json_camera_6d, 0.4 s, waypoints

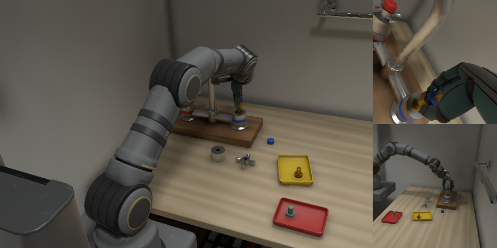R 160 -73 1270, 10 83 55, 6 -56 83, 22, tips 12 20 104, 18 54 105, 4 55 105. Base. Camera 763, -8 -84 -54
{"arm": {"position": [0.160, -0.073, 1.270], "rotation": [-0.993, 0.052, 0.103, 0.056, -0.559, 0.827], "gripper": 0.022, "thumb": [0.012, 0.020, 0.104], "index": [0.018, 0.054, 0.105], "middle": [0.004, 0.055, 0.105]}, "base": [0.000, 0.000, 0.000]}

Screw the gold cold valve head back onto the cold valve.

{"arm": {"position": [0.162, -0.058, 1.281], "rotation": [-0.993, 0.057, 0.105, 0.055, -0.563, 0.825], "gripper": 0.007, "thumb": [0.014, 0.033, 0.101], "index": [0.017, 0.047, 0.103], "middle": [0.004, 0.050, 0.103]}, "base": [0.000, 0.000, 0.000]}
